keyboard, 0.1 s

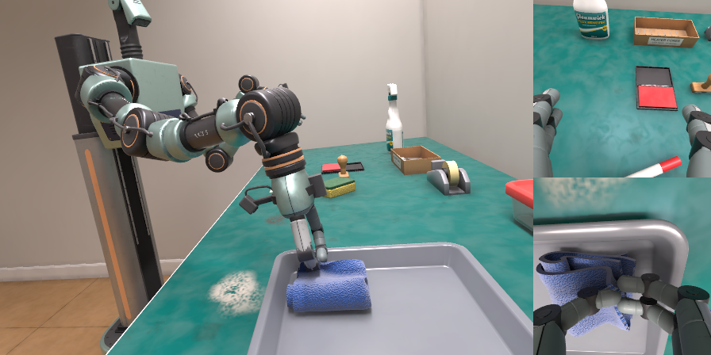R 41 252 472, 17 98 -10, 17 7 98, 0, tips 0 -10 130, 12 4 131, -12 2 130. L 112 100 1327, 73 67 -12, -16 0 -99, 126, tips 0 75 145, 12 -74 147, -12 -74 147. Camera 282, -3 22 97, 99 13 0

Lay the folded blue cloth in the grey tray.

-
